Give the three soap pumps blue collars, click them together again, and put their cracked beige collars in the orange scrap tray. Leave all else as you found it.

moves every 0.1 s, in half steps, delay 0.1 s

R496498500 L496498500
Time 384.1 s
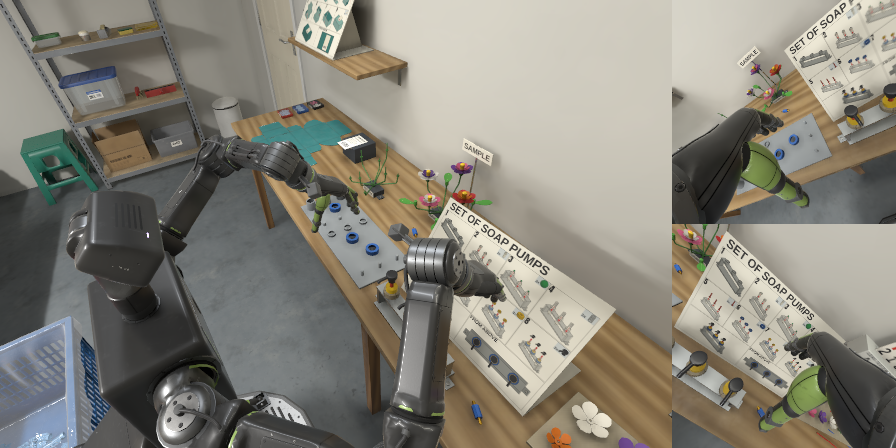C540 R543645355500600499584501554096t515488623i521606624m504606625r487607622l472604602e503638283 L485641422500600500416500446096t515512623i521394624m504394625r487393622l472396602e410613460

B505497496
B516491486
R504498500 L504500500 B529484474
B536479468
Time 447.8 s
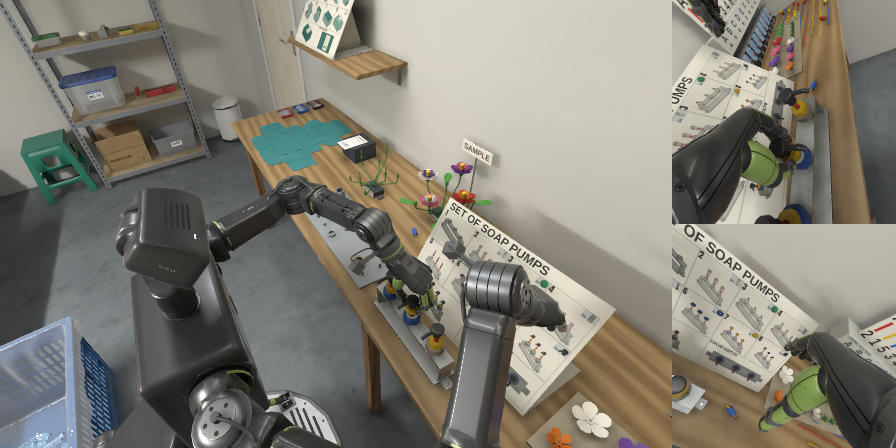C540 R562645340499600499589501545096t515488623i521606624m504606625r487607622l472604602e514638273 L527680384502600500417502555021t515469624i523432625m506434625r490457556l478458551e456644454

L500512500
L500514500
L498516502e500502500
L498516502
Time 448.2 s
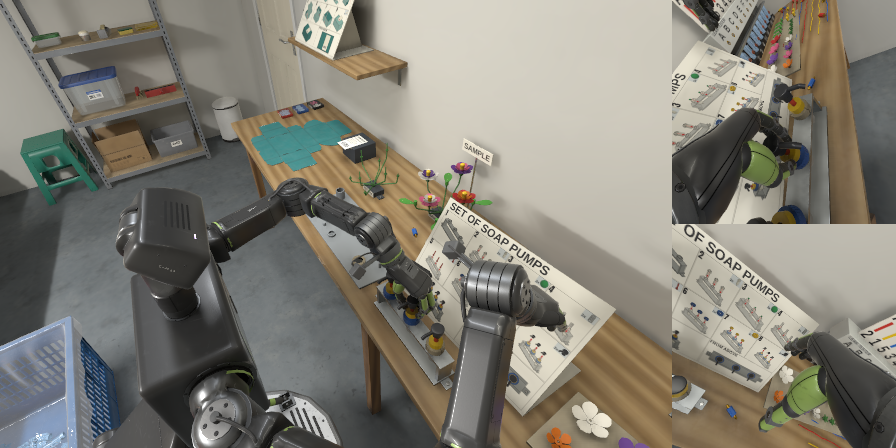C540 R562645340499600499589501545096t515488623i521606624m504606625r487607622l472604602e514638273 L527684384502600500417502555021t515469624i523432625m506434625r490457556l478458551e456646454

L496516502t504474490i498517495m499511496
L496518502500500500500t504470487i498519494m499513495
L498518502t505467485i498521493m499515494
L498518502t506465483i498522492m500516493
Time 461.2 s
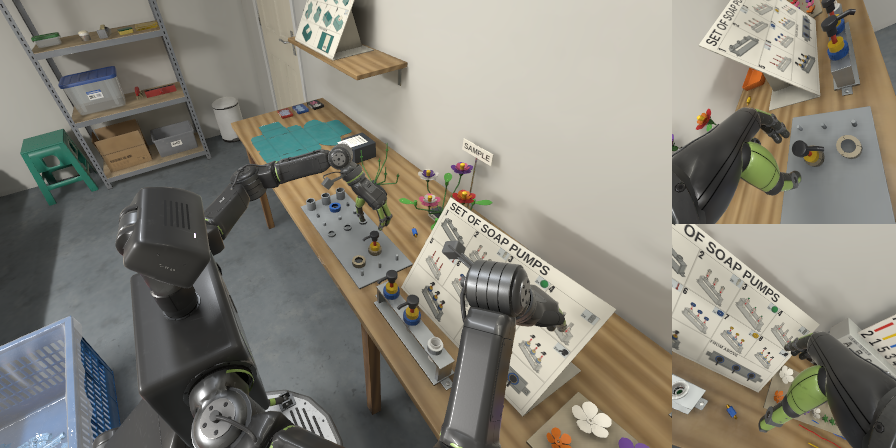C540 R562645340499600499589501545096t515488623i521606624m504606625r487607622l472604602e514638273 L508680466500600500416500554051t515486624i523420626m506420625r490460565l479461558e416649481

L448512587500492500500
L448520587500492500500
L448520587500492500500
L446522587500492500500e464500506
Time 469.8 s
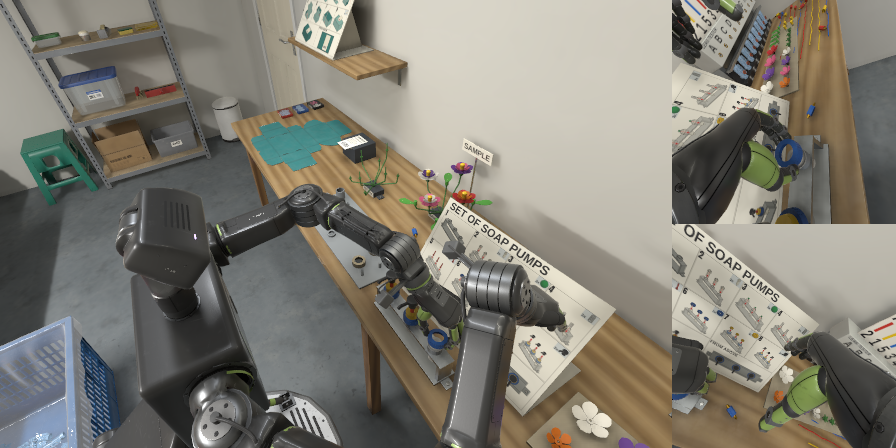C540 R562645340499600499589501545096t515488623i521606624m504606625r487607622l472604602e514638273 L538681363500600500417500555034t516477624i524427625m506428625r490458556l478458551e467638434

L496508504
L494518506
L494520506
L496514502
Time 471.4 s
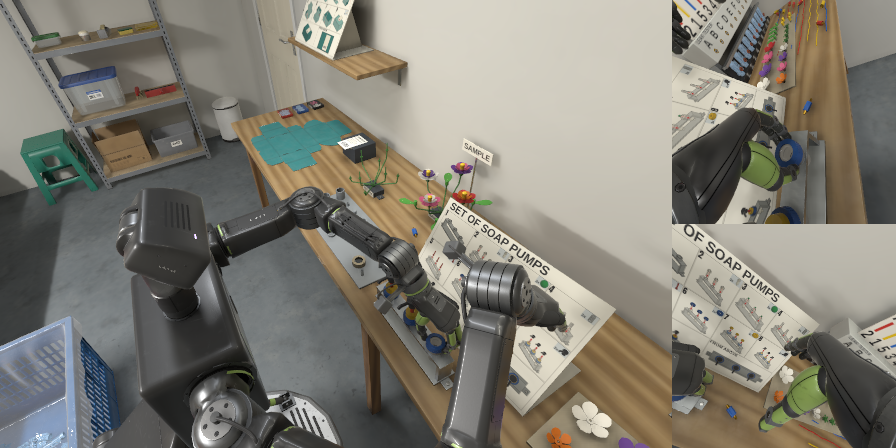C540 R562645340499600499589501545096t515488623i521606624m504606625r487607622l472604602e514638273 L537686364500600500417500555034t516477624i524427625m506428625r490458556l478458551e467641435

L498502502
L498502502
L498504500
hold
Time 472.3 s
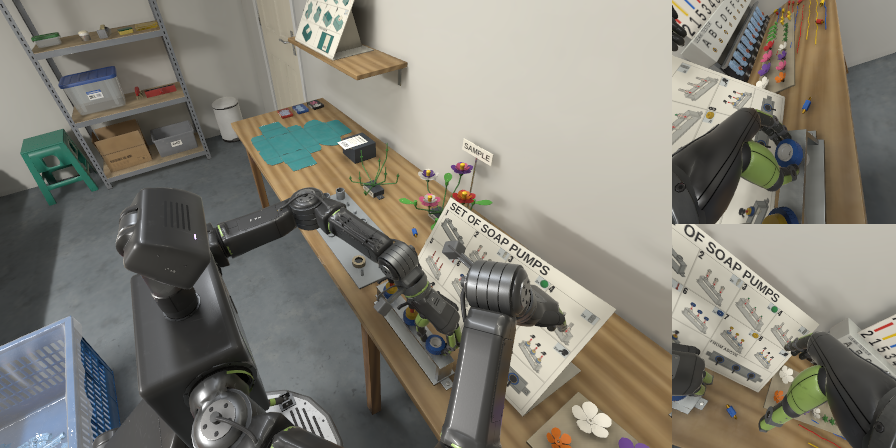C540 R562645340499600499589501545096t515488623i521606624m504606625r487607622l472604602e514638273 L537687364500600500417500555034t516477624i524427625m506428625r490458556l478458551e467642435

Lt500501500i500499500m500499500r500501500
Lt500503500i500497500m500497500r500501500
Lt500505500i500495500m500495500
Lt499509500i500492500m500492500r500501504l500502504
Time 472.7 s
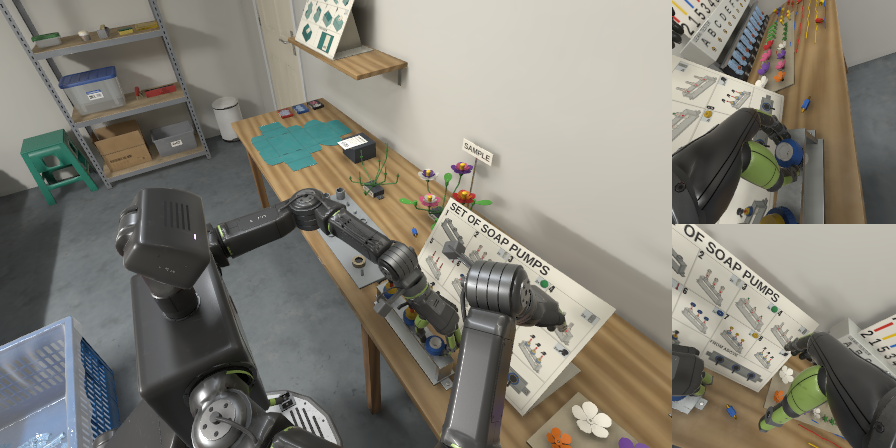C540 R562645340499600499589501545096t515488623i521606624m504606625r487607622l472604602e514638273 L537689364500600500417500555037t516478624i524426625m506426625r490458556l478458551e467643435

L498498500t499507500i500495500m500495500l500501503
Lt499504500i500499500m500498500r500501507l501502506
hold
Lm500501500r500500504l500500503
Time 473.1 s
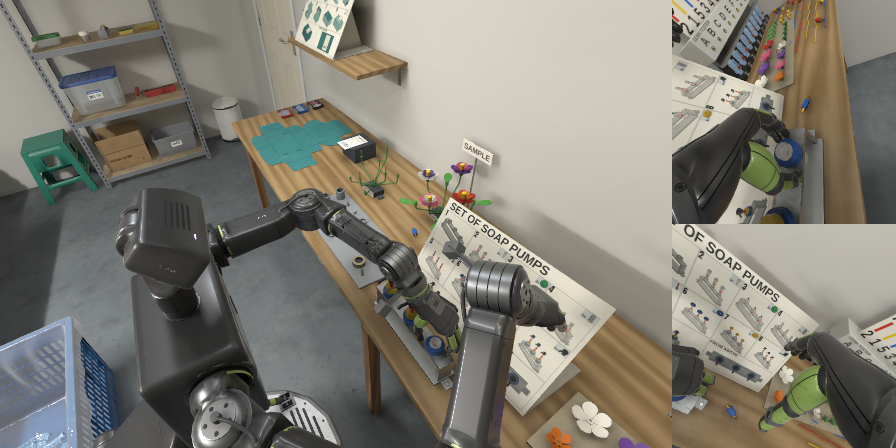C540 R562645340499600499589501545096t515488623i521606624m504606625r487607622l472604602e514638273 L537689364500600500417500555052t515486624i524419625m506419625r490459560l478460554e467643435

L498494502r500500502l500500502
L498478502r500500502l500500502
L498456502
L496426506
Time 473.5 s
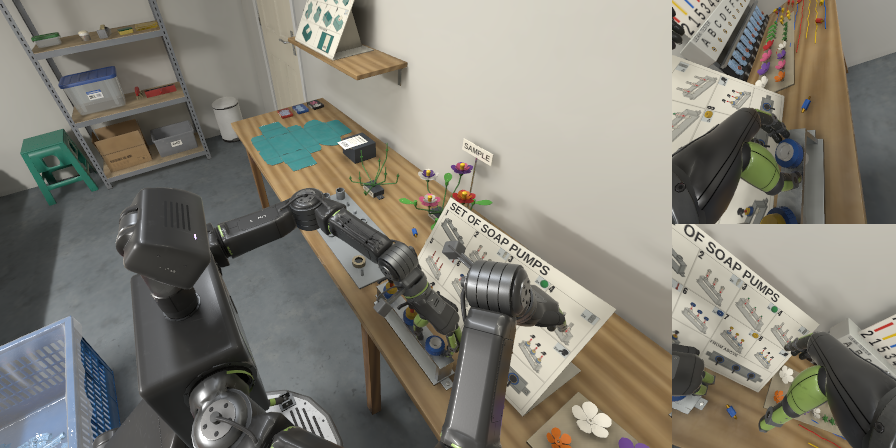C540 R562645340499600499589501545096t515488623i521606624m504606625r487607622l472604602e514638273 L537687364500600500417500555051t515486624i524420625m506420625r490460565l478460558e467642435

L493404514r500500501e492450499
L487402537e483450517
L480416561t500495500i500505500m500505500e476462534
L474448584t500494500i500503500m500503500e466482556
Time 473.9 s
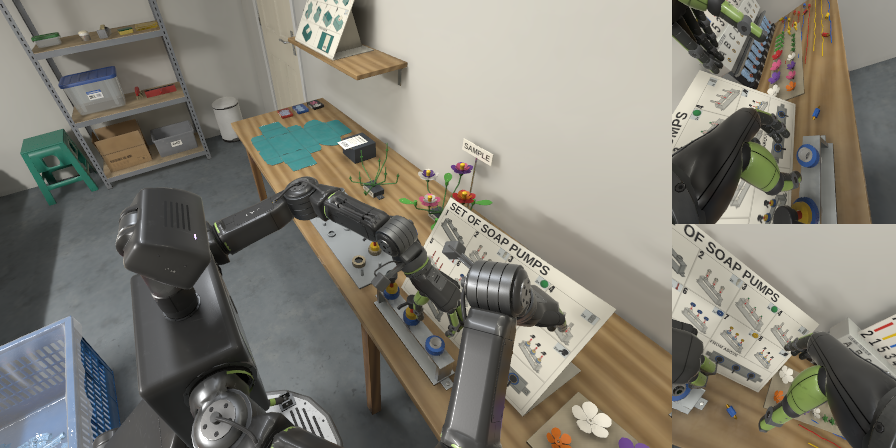C540 R562645340499600499589501545096t515488623i521606624m504606625r487607622l472604602e514638273 L536669368500600500417500555051t515486624i524420625m506420625r490460566l478460559e465633437

L471476602t500496500i500504500m500504500
L469500608t500493499i500504499m500504499r500500499
L469514608t500501500i500501500m500501500r499500500
L469518606t500501500r499500500
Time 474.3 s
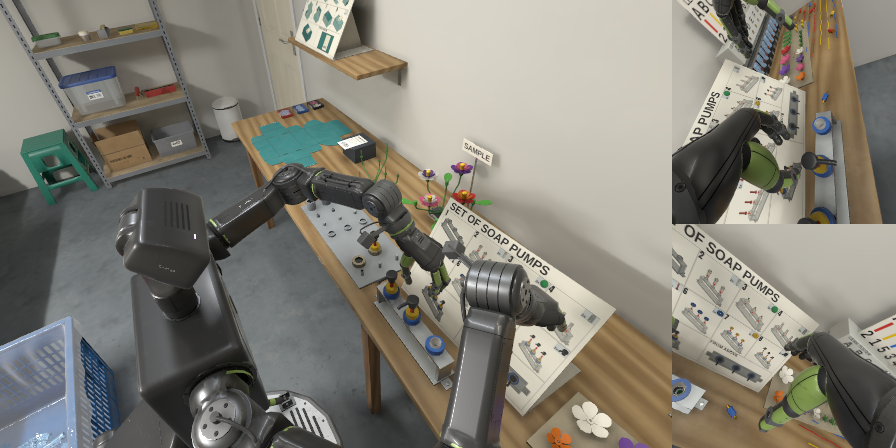C540 R562645340499600499589501545096t515488623i521606624m504606625r487607622l472604602e514638273 L531663388500600499417501555041t515481624i524425625m506425625r490460566l478460559e456632451

L469516606i500499500r500500501e446520560
L469516606e442518556
L469518606e442522550
L469518608e447524543
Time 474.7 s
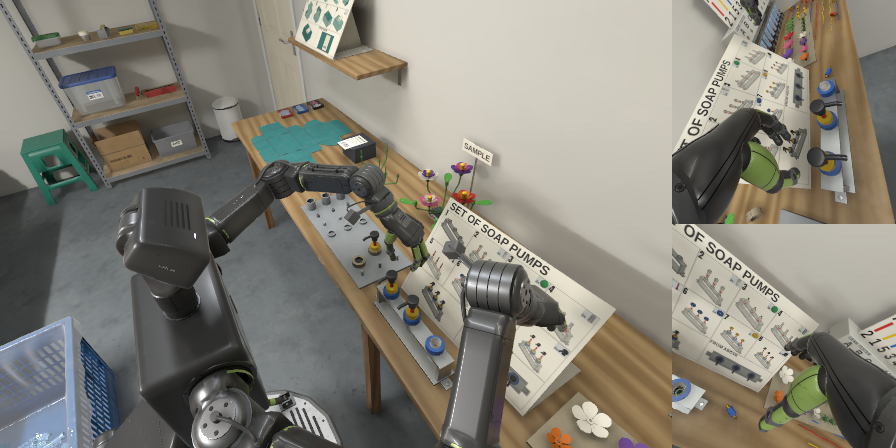C540 R562645340499600499589501545096t515488623i521606624m504606625r487607622l472604602e514638273 L524667411500600499417500555041t515482624i524425625m506425625r490460566l478460559e444637465

L469518608e445522538
L469516606
L469516608
L471522606
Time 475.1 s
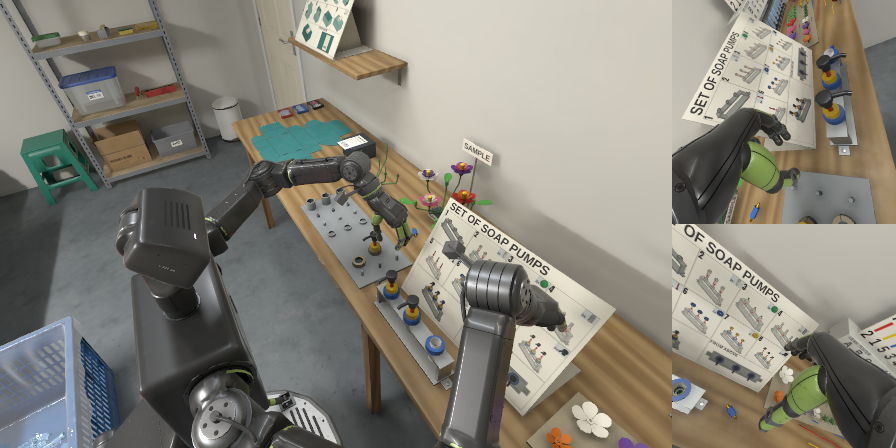C540 R562645340499600499589501545096t515488623i521606624m504606625r487607622l472604602e514638273 L518671434500600500417500555041t515482624i524425625m506425625r490460567l478460559e431642474

L471528600
L476538583
L482548561e471520510
L487554537e482518507
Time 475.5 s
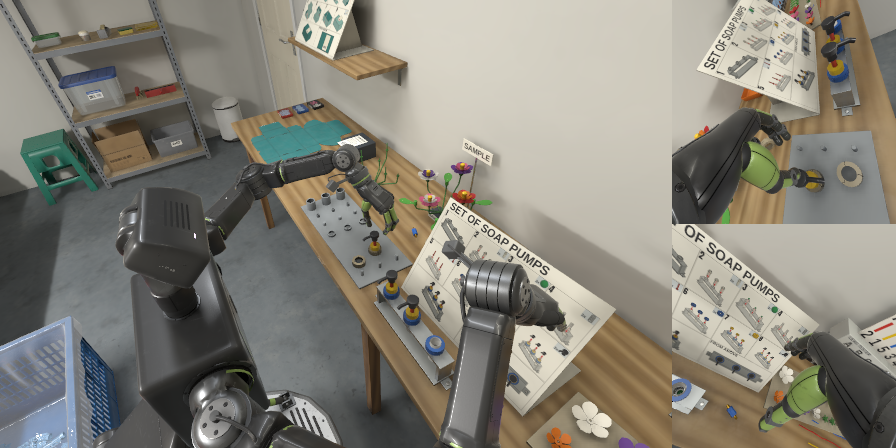C540 R562645340499600499589501545096t515488623i521606624m504606625r487607622l472604602e514638273 L512678455500600499417500555041t515482624i524425625m506425625r490460567l478460559e422648479

L493558520
L495562508
L498558502
L498550500
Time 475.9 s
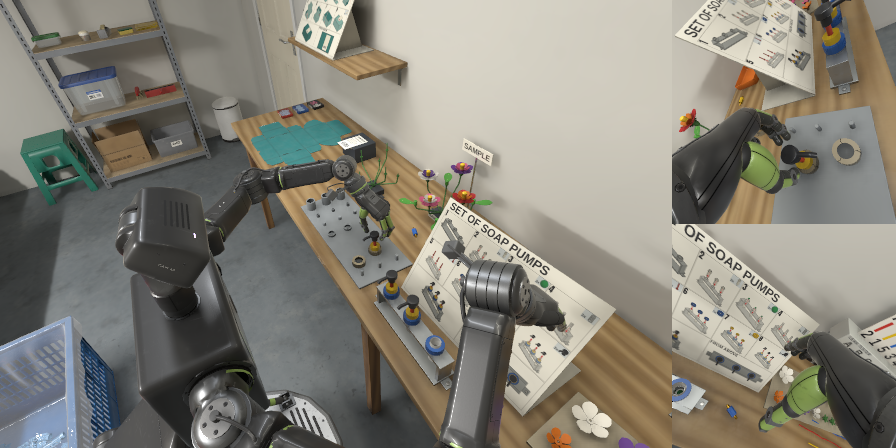C540 R562645340499600499589501545096t515488623i521606624m504606625r487607622l472604602e514638273 L511691461499600499417500556041t515482624i524425625m506425625r490460567l478460559e419653480

L498538500
L498522498
L498510498
hold
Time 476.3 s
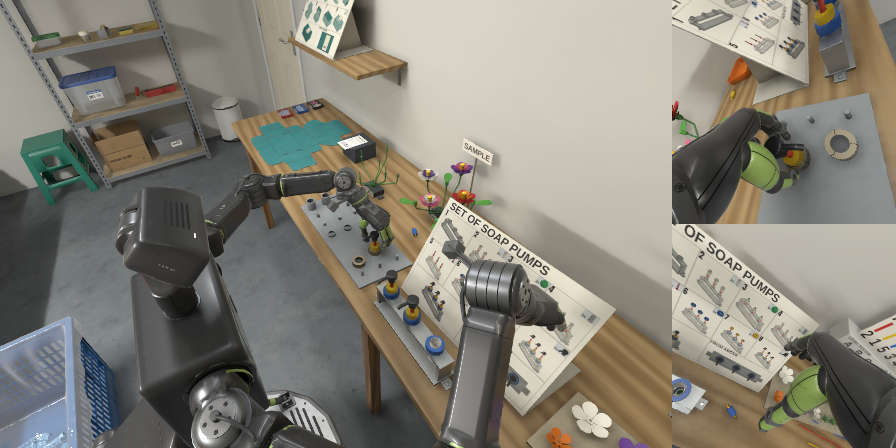C540 R562645340499600499589501545096t515488623i521606624m504606625r487607622l472604602e514638273 L511700461500600500417500556041t515482624i524425625m506425625r490460567l478460559e418657480

hold
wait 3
L500498498
hold
hold
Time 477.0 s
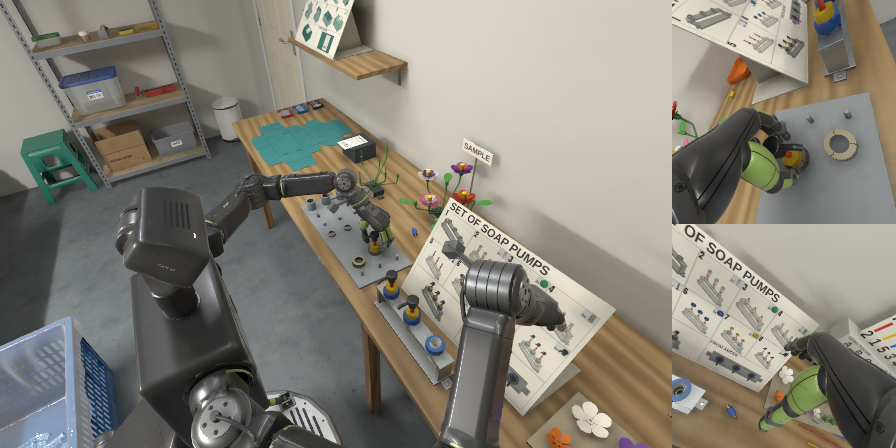C540 R562645340499600499589501545096t515488623i521606624m504606625r487607622l472604602e514638273 L511700461500600500417500556041t515482624i524425625m506425625r490460567l478460559e418657480

hold
L498502500t500496499i500501500m500502499r500500499
L496506502t501485497i499506499m500507498r500500497l501500499
Lt500490500i500510500m500511500r500500499l501501500
L498500500t500491501i500511501m500510501r500500501
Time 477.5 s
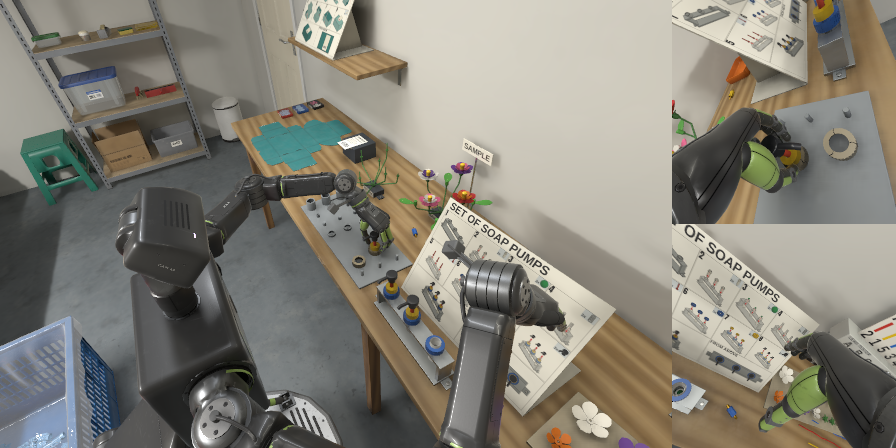C540 R562645340499600499589501545096t515488623i521606624m504606625r487607622l472604602e514638273 L511701461500600500417500556030t516474623i523428625m506429624r490460565l479460559e418657480

Lt499500502i500504501
Lt501488496i499503498m500502498r500500499l500500499
Lt503472489i498509496m499508495r500500497l500500498
L498498500t505464482i498515494m499513492l501500497
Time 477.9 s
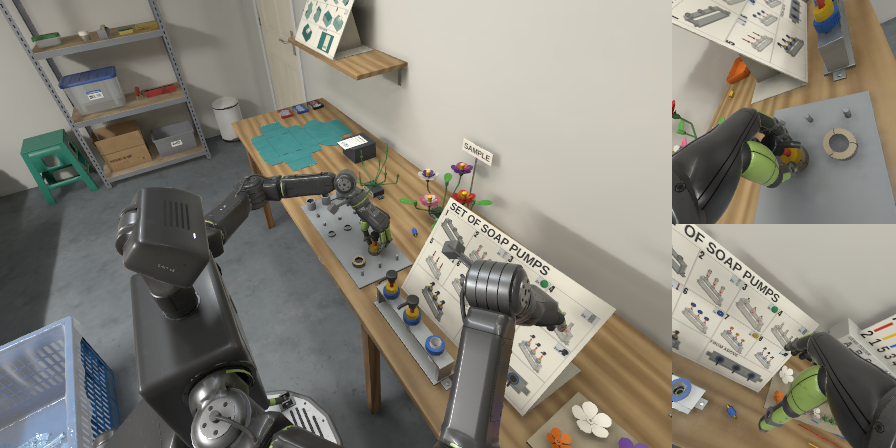C540 R562645340499600499589501545096t515488623i521606624m504606625r487607622l472604602e514638273 L511701461500600500417500556023t515472625i524433626m506435626r490460566l479461559e418657480

L498480500t504468485i498517494r500500497
L498458500t504467485i498522493m500519492r500500497l501499497
L498428498t504469486i497523493r500500497e506468500
L498404496t504468485r500500497l500500498e508454501
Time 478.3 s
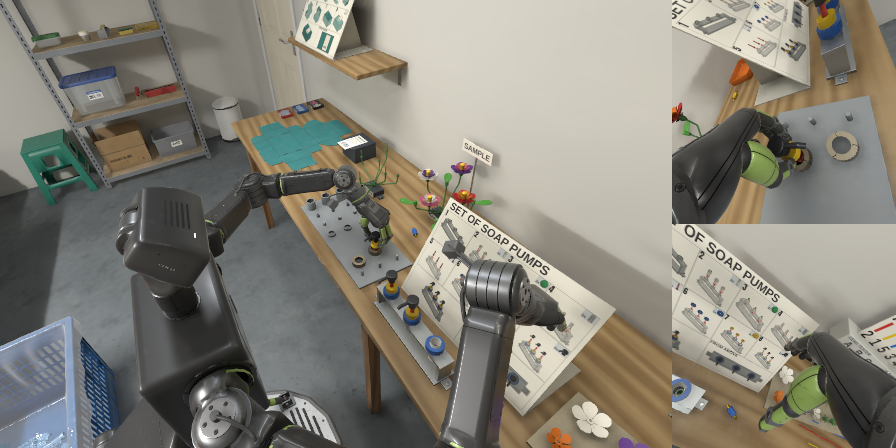C540 R562645340499600499589501545096t515488623i521606624m504606625r487607622l472604602e514638273 L511697461500600500417500555020t516467623i524431625m506433625r490460562l480461556e418656480

L503392488r500500497l500500498
L506396474
L511402453
L516418435r500499498l500499499
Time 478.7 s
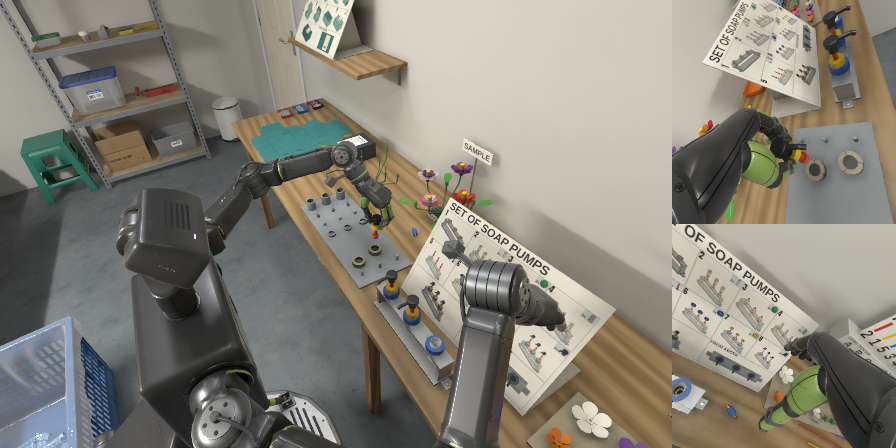C540 R562645340499600499589501545096t515488623i521606624m504606625r487607622l472604602e514638273 L512673457500600499417500555020t515468623i524432625m507434625r491460559l479460553e421647479

L522440417
L525456403e546466475
L525472397t505467484r499499499l500499499
L527480396
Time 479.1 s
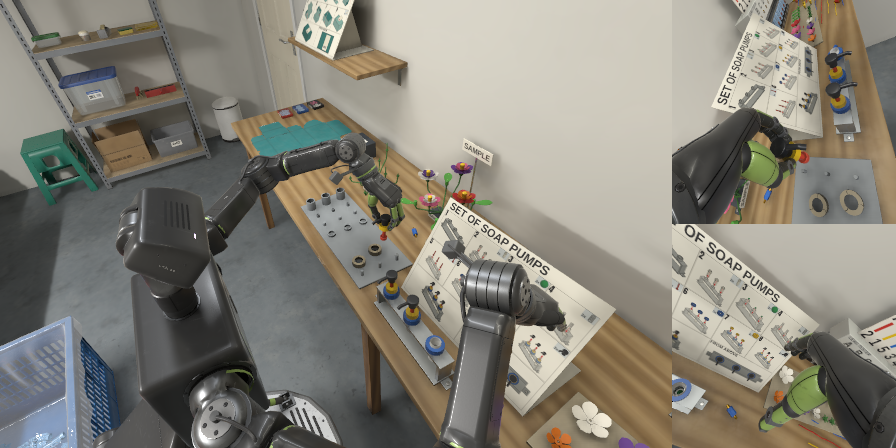C540 R562645340499600499589501545096t515488623i521606624m504606625r487607622l472604602e514638273 L516663441500600500417500555020t515468623i524432625m507434625r491459557l479460552e430639475

L527482396
L527482396r500498499
L525482397e553472453
L525482397e554472447
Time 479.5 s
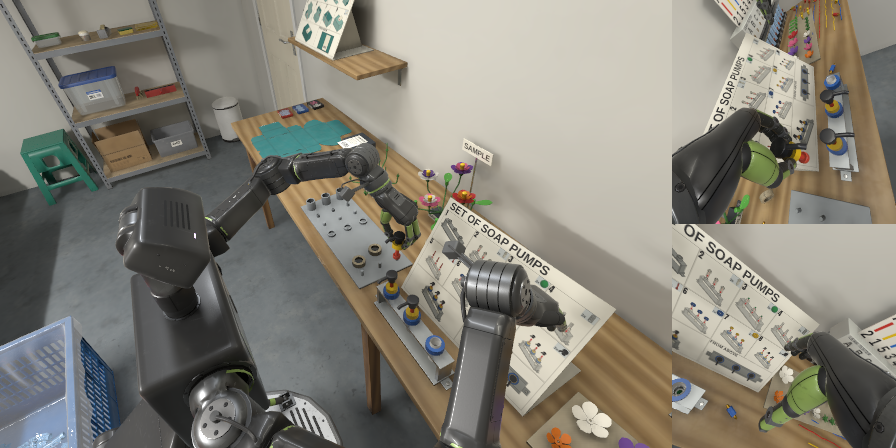C540 R562645340499600499589501545096t515488623i521606624m504606625r487607622l472604602e514638273 L523658416499600500417500555020t516468623i524432625m507434625r490458556l478459551e441635467

L527480398e554476442
L527482396e552476435
L527482396e549476431
L525484397e547478425
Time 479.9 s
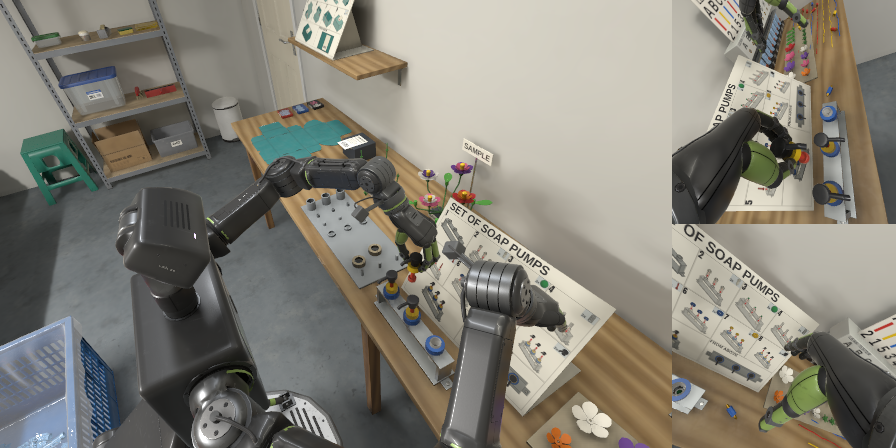C540 R562645340499600499589501545096t515488623i521606624m504606625r487607622l472604602e514638273 L529655396499600500417500555020t516468623i524432625m507434625r490457556l478459551e453629454

L525492399e545484423
L523506403e541494425
L519524421e532506440
L514540443
